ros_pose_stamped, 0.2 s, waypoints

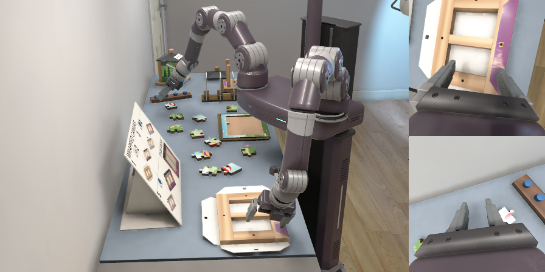R 148 -729 889, 49 -43 -76, -67 -74 -1, 40. L 402 271 849, -6 -50 -86, -80 54 -26, 94. Base. Camera 1219 1126 1692, -52 -74 -43, -81 59 -3
right_pose: {position: {x: 0.1480, y: -0.7286, z: 0.8887}, orientation: {x: 0.874, y: -0.340, z: 0.327, w: 0.120}}
right_gripper: {position: 0.0400}
left_pose: {position: {x: 0.4020, y: 0.2711, z: 0.8486}, orientation: {x: 0.424, y: -0.867, z: 0.219, w: 0.142}}
left_gripper: {position: 0.0940}
base: {forward: 0.0000, left: 0.0000, turn_left: 0.000}

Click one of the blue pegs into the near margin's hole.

right_pose: {position: {x: 0.1277, y: -0.7815, z: 0.8865}, orientation: {x: 0.846, y: -0.403, z: 0.316, w: 0.147}}
left_pose: {position: {x: 0.4028, y: 0.2696, z: 0.8453}, orientation: {x: 0.423, y: -0.866, z: 0.228, w: 0.139}}
